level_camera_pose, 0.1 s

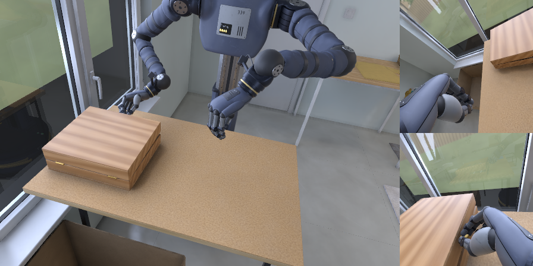R -262 648 1006, -20 63 -75, -97 0 26, 4, tips 17 38 124, 20 53 123, 4 62 125, -12 56 121, -28 58 109. L 94 431 624, 1 100 -3, 95 0 32, 0, tips 13 -40 123, 22 -49 125, 4 -49 125, -13 -51 122, -28 -53 109. Base. Camera 1569, 5 58 81, 100 -9 0
R435662501480563425403500526004t500500500i500500500m500500500r500500500l500500500 L523608406501600497595500532000t500500500i500500500m500500500r500500500l500500500 B500500500

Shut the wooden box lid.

R435663501480564425403500526000t494519491i501500500m500486493 L524608406t500497499i501498500m500499500
